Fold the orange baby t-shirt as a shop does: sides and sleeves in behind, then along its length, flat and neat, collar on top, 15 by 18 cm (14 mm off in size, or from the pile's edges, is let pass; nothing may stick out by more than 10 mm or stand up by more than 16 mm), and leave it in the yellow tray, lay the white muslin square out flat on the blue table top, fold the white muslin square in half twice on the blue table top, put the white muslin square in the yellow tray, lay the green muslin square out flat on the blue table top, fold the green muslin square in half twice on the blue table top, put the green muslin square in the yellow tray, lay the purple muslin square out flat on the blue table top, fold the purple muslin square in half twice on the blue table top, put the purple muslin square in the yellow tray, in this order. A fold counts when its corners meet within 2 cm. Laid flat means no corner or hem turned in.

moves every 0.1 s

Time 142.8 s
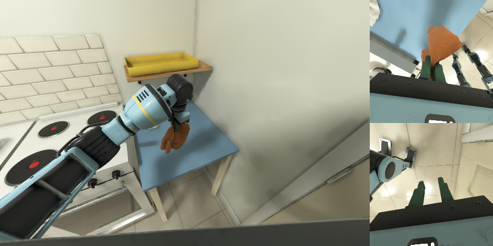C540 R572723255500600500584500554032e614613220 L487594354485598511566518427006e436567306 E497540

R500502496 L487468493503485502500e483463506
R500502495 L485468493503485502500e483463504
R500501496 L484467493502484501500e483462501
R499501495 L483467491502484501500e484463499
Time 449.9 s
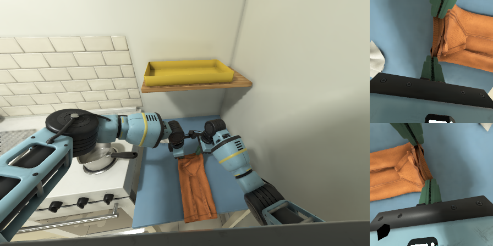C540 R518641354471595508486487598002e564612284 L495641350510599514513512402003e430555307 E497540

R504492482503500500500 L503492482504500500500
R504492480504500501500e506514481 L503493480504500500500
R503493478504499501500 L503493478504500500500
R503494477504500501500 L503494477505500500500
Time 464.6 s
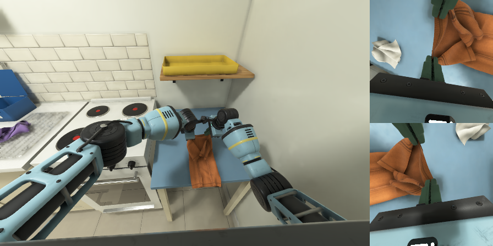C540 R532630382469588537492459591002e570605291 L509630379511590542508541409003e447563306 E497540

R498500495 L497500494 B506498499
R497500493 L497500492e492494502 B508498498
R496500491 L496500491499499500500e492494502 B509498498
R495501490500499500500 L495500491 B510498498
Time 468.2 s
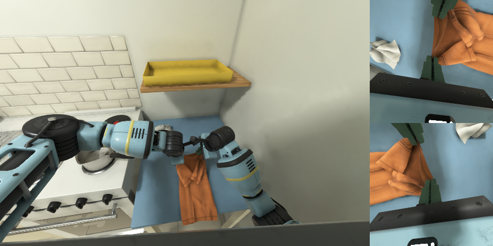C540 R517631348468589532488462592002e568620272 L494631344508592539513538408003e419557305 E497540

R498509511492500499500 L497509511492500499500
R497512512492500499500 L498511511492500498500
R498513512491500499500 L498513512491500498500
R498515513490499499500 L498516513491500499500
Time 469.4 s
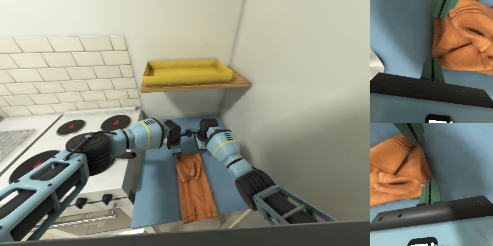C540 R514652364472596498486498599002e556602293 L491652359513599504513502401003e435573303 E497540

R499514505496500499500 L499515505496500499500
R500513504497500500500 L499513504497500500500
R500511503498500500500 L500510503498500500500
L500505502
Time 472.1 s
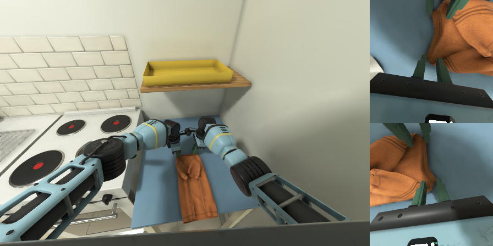C540 R514654368473596493486504599023e552594298 L491654363514599499514497401024e443576302 E497540

R501485498501502499500 L498481500502500501500
R501485495503506498500 L494481501505500502500
R502485490504509497497 L491482500508500502504
R503486485505512496500 L488481500510500503500
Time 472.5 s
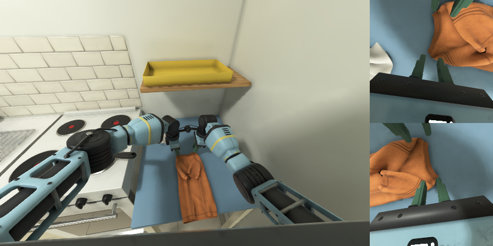C540 R515647365475597498494500600023e555601294 L489646363512599506514504401028e433569304 E497540

R504488482505514496500 L487480500510500503500
R505490481505516495497 L486480500510500503500
R504493480504516495494 L485481499508500502500
R502496481502515496500 L485481499505500501500e480483499
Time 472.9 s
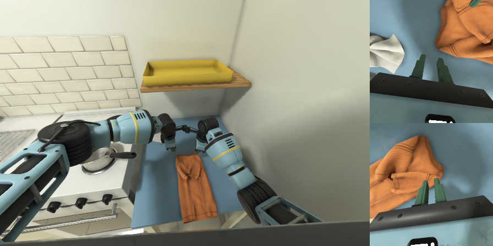C540 R516642357483598511516492598014e558611285 L483637363508598520513519403028e422562305 E497540

R499499481500514496500 L486481500
R495500480499514496500 L486480501
R490502478497514496495 L484480501
R486502477497513496500e482507487 L484480501
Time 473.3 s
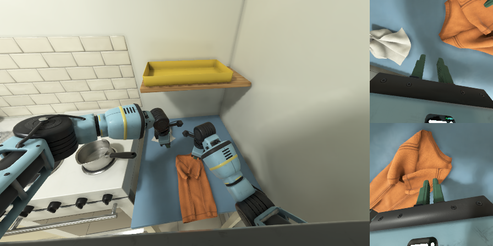C540 R515642350490599513534491594009e555615278 L477630363508597522513521403028e414556304 E497540

R484502477497513496500 L485481502
R483502478497513497500 L487485502
R483502481497513498500 L490488502
R484502484498512499500 L493491501
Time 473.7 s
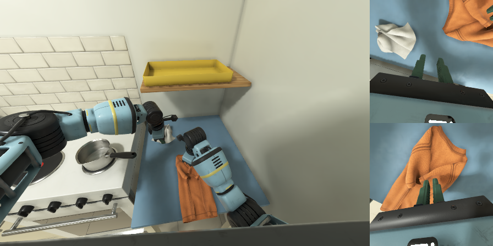C540 R508643339497599510554493584009e547617273 L471622364508597522513521403028e410553303 E497540

R486503485499511499503 L497495501
R487503487499510499503
R488504489499509500496e496502496 L500500500
R489506491500509501500e503502499
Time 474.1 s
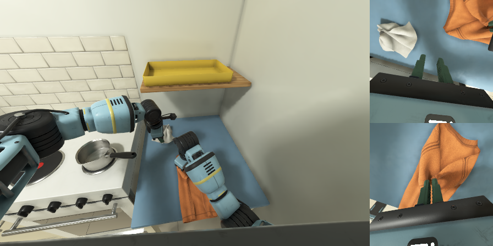C540 R502645333499600509566494575005e543618270 L470621364508597522513521403028e409552302 E497540

R490507493500508501500e504502499
R490506494500507501500e501501498
R491506494500507501500e500501498
R492507494500506501500e500501497
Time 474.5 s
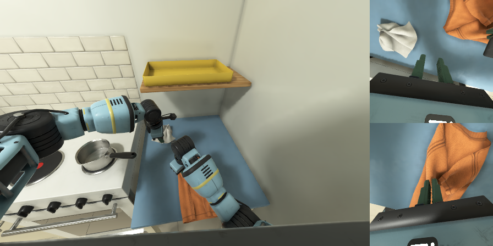C540 R497647330499600509574495567005e544619269 L470621364508597522513521403028e409552302 E497540

R493506496501505501500e501501498
R493505497501505501500e502501499
R495504498e501501500
R498502499e501500500
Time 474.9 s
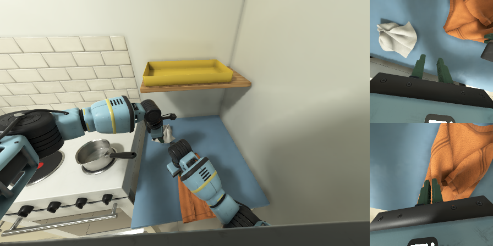C540 R495650329499600510579495562005e544619269 L470621364508597522513521403028e409552302 E497540

hold
hold
hold
hold
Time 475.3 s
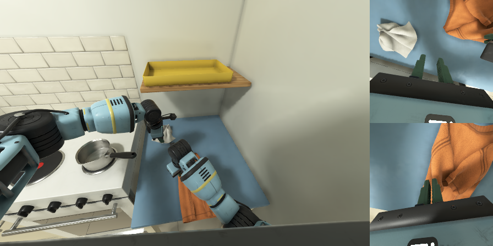C540 R495650329498600510579495562005e544619269 L470621364508597522513521403028e409552302 E497540

R500503500
R500507500
R500512499
R501514498
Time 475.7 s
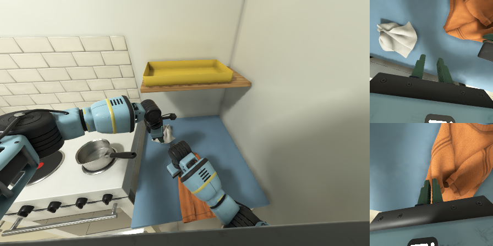C540 R495653329498600510578495562005e545620268 L470621364508597522513521403028e409552302 E497540

R501515498
R500514499
R500512500
R500509500500501500500
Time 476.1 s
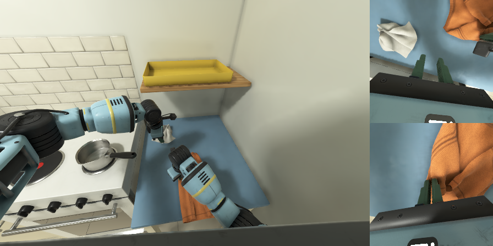C540 R495658328498600510578495562005e545621267 L470621364508597522513521403028e409552302 E497540

R500505499500501500497
hold
R501503499500500500507
hold
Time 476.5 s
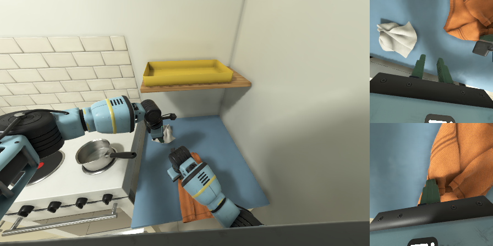C540 R495659329498599510579495561003e545621266 L470621364508597522513521403028e409552303 E497540

hold
R501503500499500500497
hold
R501503500500500500505
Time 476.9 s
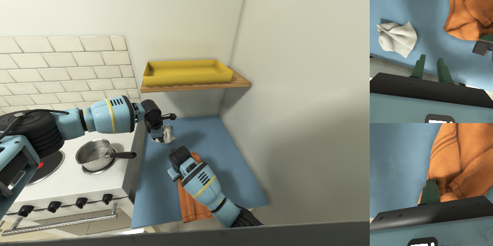C540 R495659329498599510579495561000e545621266 L470621364508597522513521403028e409552303 E497540

R501503499500500500507
hold
R501503500
hold
R502503501499500500508
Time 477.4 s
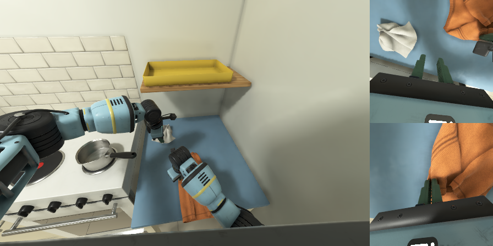C540 R495659328498599510579495561004e545621266 L470621364508597522513521403028e409552303 E497540

R503503502
R505503503500500499515
R506503503
R506502504500500500510
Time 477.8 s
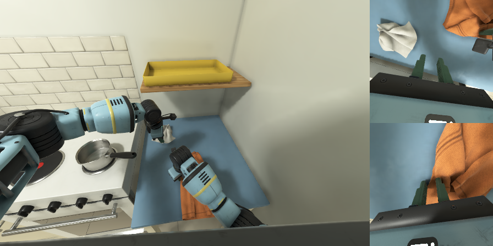C540 R496659329499599510579495562022e546621267 L470621364508597522513521403028e409552303 E497540

R506502504
R506502504499500500511
R506502504
R506501504500501500511
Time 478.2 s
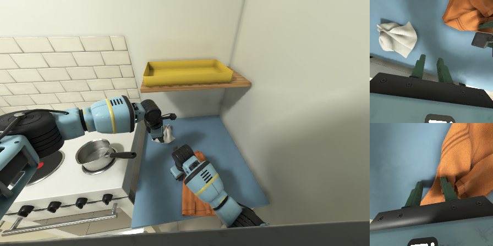C540 R498659331498599510579495562043e547621268 L470621364508597522513521403028e409552303 E497540

R506501504
R506501504500500500511
R506501505
R506501505499500500511
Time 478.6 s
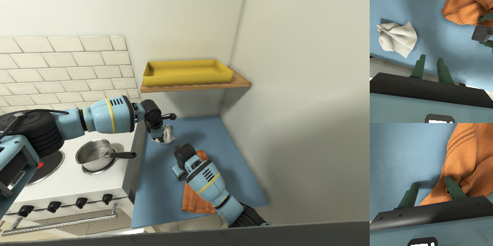C540 R500659332499599510579495561065e549620268 L470621364508597522513521403028e409552302 E497540

R506501504
R505501504500500500511
R505501504
R505500503500500500509
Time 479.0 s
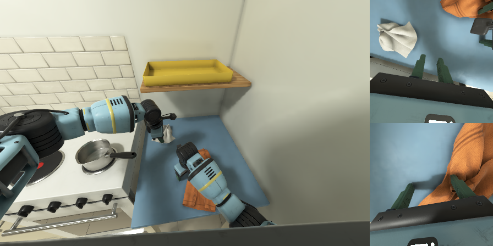C540 R502659334499599510579495561087e550620269 L470621364508597522513521403028e409552302 E497540

R505500503
R504500503500500501508
R504501503
R503501503
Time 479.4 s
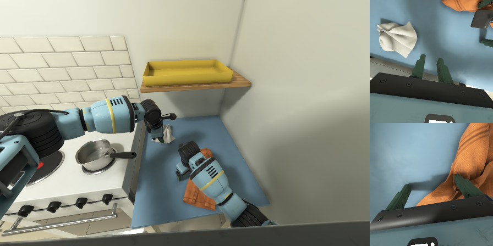C540 R504659335498599510579495561103e551620270 L470621364508597522513521403028e409552302 E497540

hold
hold
R500500500
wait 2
R500502500
hold
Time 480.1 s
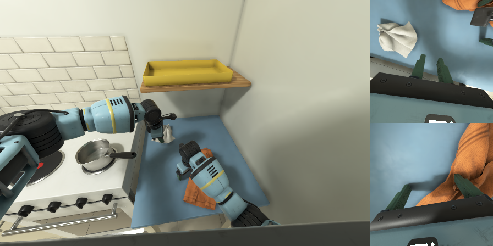C540 R505659336498599510579495561103e551620270 L470621364508597522513521403028e409552302 E497540

hold
hold
R499501499
R499501499499500500494
R498501499
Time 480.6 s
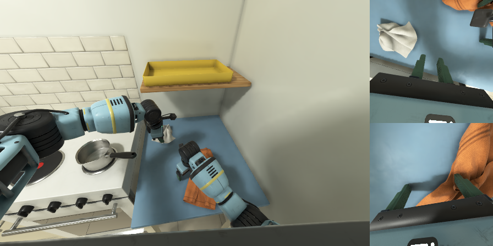C540 R504659336499599510579495561098e551620270 L470621364508597522513521403028e409552302 E497540

R497501498500500500488
R497501497
R496501497499500501492
R496501497499500501500
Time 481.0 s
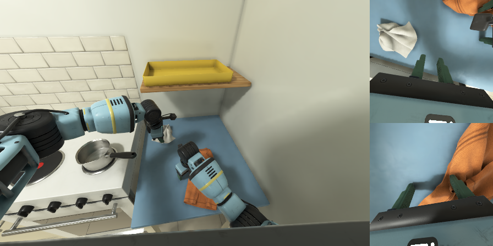C540 R503659335499599510579495561083e550620270 L470621364508597522513521403028e409552303 E497540

R495502496500500500490
R494502495
R493501495499500501487
R493501494
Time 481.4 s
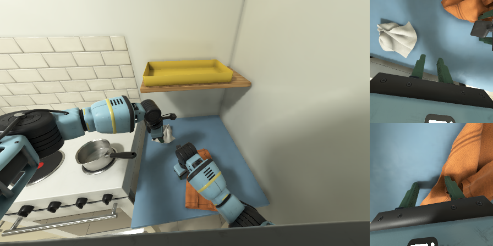C540 R501659334499599510579495561061e549620269 L470621364508597522513521403028e409552303 E497540

R493502494499500501486
R493502494
R493502494499500500485
R492502493
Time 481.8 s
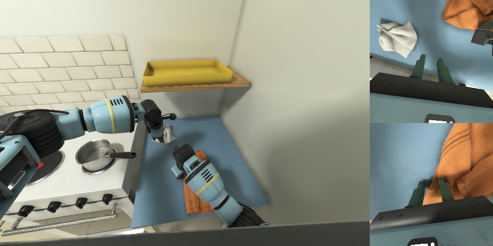C540 R499659332499599510579495561034e547620268 L470621364508597522513521403028e409552303 E497540

R492502493500500500485
R492502493
R492503493499500501490
R491503493499500501491
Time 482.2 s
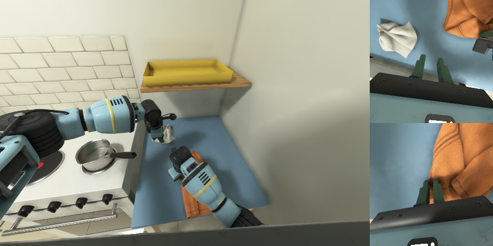C540 R495659329499599511579495561010e546621267 L470621364508597522513521403028e409552303 E497540

R493503495499500500497
hold
R499503498
hold
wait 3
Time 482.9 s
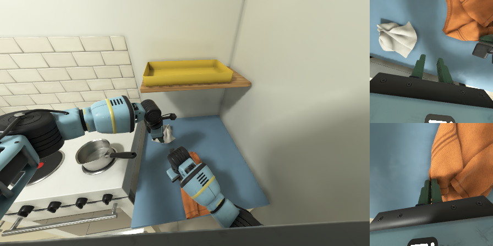C540 R494659328499599510579494561004e545621266 L470621364508597522513521403028e409552303 E497540

R500497499
R500491499
R499486500
R500483501500500501505
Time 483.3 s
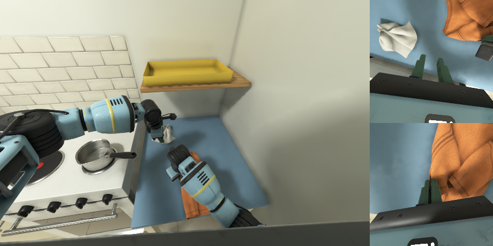C540 R494656328499600510579495561003e544620266 L470621364508597522513521403028e409552302 E497540

R501483501500501501500
R503484502500502500514
R508484505500505500500
R513484508500508501531
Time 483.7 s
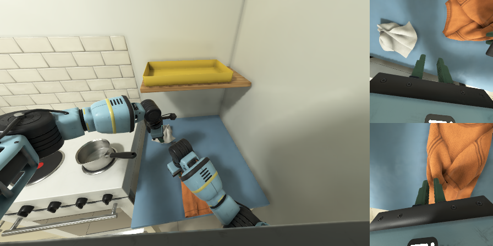C540 R496648329498599510582496557020e544619268 L470621364508597522513521403028e409552302 E497540

R520485511500512501500
R525485514500514501524
R529486516499515501500
R531488517499514501512e513497510
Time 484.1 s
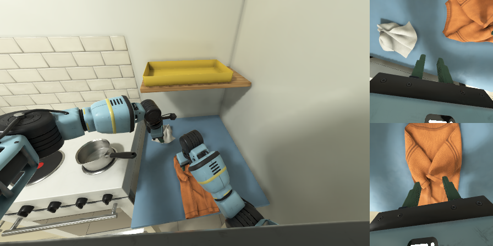C540 R507641335498599510592498539058e547619271 L470621364508597522513521403028e409552302 E497540

R531491517500511501500e525496516
R530492516500507500504e530495517
R528493515500503500500e525494514
R525494514500501500503e519495509
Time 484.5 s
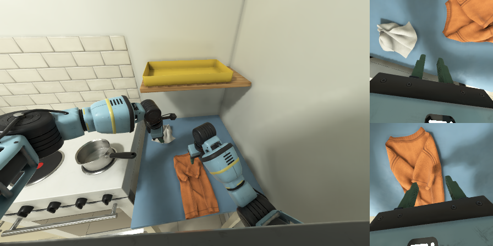C540 R520638342499599510595498531067e557617277 L470621364508597522513521403028e409552302 E497540

R524497512
R524498512500500500500
R523497512
R521498510500500500503
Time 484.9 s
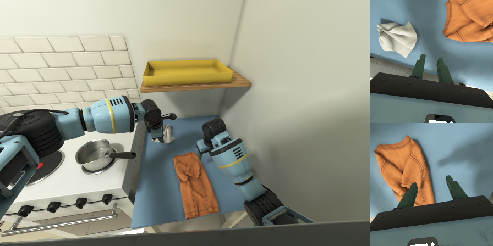C540 R530636347499599510595498530070e563615279 L470621364508597522513521403028e409552302 E497540

R519499509
R517499508
R514499507
R511500505
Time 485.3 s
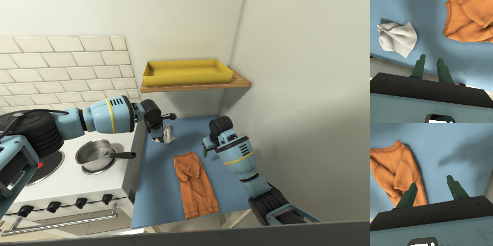C540 R536636350499599510595498531070e567614281 L470621364508597522513521403028e409552302 E497540

R507500503
hold
hold
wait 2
R498501502500497499500 L502502500500499500503
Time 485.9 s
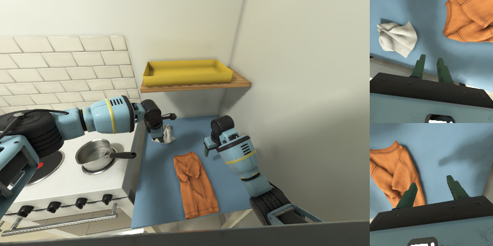C540 R538636351499599510595498531070e568613281 L470621364508597522513521403028e409552302 E497540

R497501504500494498496 L503505500
R497501506501491498500 L504507499499500500500
R496501506501490498496 L504508499499500499500
R495502507500489498500 L505509499499499499500
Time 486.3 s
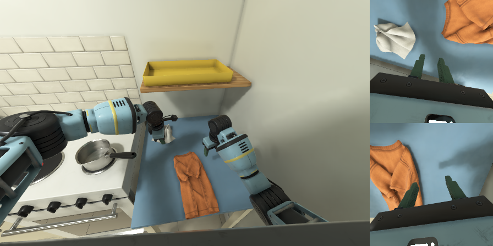C540 R536636353500599511591495541064e568612283 L472623363508597521514520403031e410554303 E497540

R494502507500488497497 L505509499
R494502508501487497500 L506510499499499500500
R493502508501486498497 L506511499498499500500
R492504509500485498500 L507512498498499499500e508504502
